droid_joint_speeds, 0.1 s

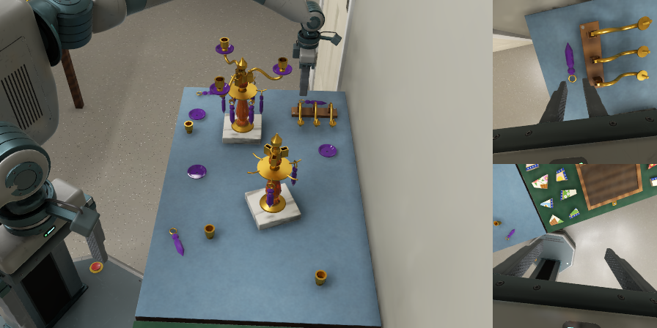R joints 109 47 -87 122 -70 97 -103, 478 -210 1180, 0 0 -100, 0 -100 0, 128. L joints 72 81 -111 52 115 -59 -11, 382 854 815, 0 -1 -100, 42 -91 1, 32. Torso joints 767. Base. Camera 893 -414 1821, -35 61 -71, 87 50 0

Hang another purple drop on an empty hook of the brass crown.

[0.00, 0.00, 0.00, 0.01, 0.00, 0.00, 0.00, 0.00, -0.02, -0.01, 0.00, -0.03, 0.03, 0.01, -0.02, 0.75, 0.000, 0.000, 0.000, 0.00]
